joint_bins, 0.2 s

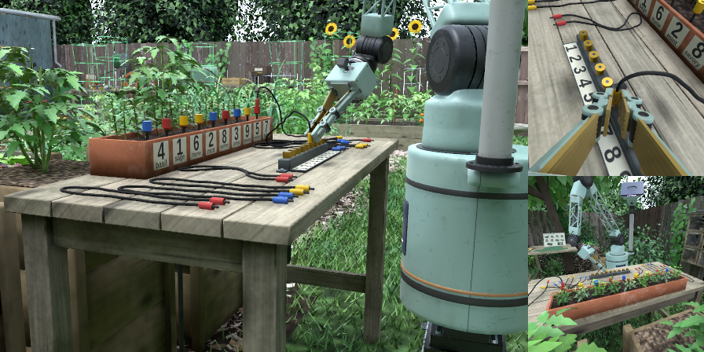R joints 60 36 132 -129 -52 14, 430 -278 73, 36 61 -70, 86 -50 0, 11. Torso joints 33. Camera 20 1204 228, 35 -92 -18, -93 -36 1

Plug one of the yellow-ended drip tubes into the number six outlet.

128 128 128 128 128 128 40 128
